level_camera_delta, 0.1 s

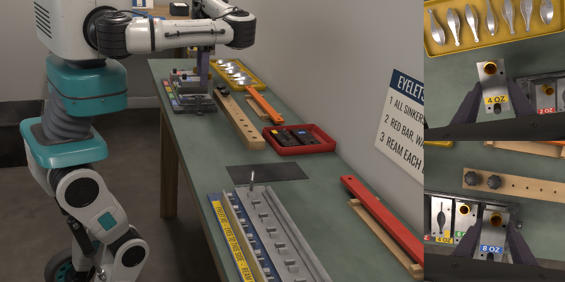R -7 469 1416, 0 100 0, 23 0 -97, 50. L -17 454 1755, 0 100 0, 23 0 -97, 50. Base. Camera 566, 3 44 90, 100 -6 0

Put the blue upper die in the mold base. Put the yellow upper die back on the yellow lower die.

R499517500500500500490 L500499500500500500490 B500500500
